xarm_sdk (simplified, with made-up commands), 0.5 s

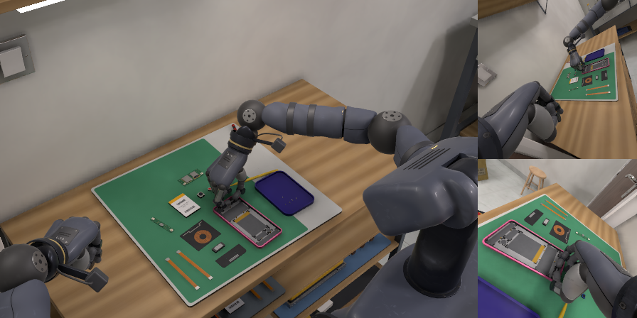R 593 -59 807, -10 -5 -99, -10 99 -4, 3, tips 17 34 106, 18 58 108, 6 44 65, -10 42 58, -22 40 53. L 478 330 1000, 17 -23 -96, -59 75 -29, 0, tips 21 -44 80, 17 -48 125, 6 -44 74, -10 -40 66, -22 -39 60. Base. Camera -167 533 1796, 59 -47 -66, -61 -79 2
right.set_servo_cartesian([593.2, -59.1, 807.0, -177.8, -5.9, -174.3])
right.set_gripper_position(23)
right.move_thumb(17.3, 33.6, 106.3)
right.move_index(18.2, 58.4, 108.3)
right.move_middle(6.2, 43.9, 65.1)
right.move_ring(-10.4, 41.5, 58.1)
right.move_little(-21.6, 40.4, 52.9)
left.set_servo_cartesian([478.3, 329.8, 999.5, -163.3, -0.3, -141.8])
left.set_gripper_position(0)
left.move_thumb(20.8, -44.4, 80.0)
left.move_index(17.1, -48.4, 124.7)
left.move_middle(5.9, -43.5, 74.4)
left.move_ring(-9.8, -40.1, 66.4)
left.move_little(-22.4, -38.7, 59.7)
base.move(0.0, 0.0, 0.0)

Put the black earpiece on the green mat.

right.set_servo_cartesian([593.1, -58.8, 814.5, -177.9, -5.9, -174.3])
right.set_gripper_position(0)
right.move_thumb(18.0, 36.1, 105.0)
right.move_index(19.1, 55.1, 106.8)
right.move_middle(6.2, 43.9, 65.0)
right.move_ring(-10.6, 41.8, 57.8)
right.move_little(-21.2, 40.4, 52.8)
left.set_servo_cartesian([478.0, 329.7, 999.4, -163.3, -0.3, -141.8])
left.move_thumb(20.8, -44.5, 79.8)
left.move_index(17.0, -49.0, 124.7)
left.move_middle(5.8, -43.3, 73.9)
left.move_ring(-9.8, -40.3, 66.4)
left.move_little(-22.2, -38.6, 60.4)
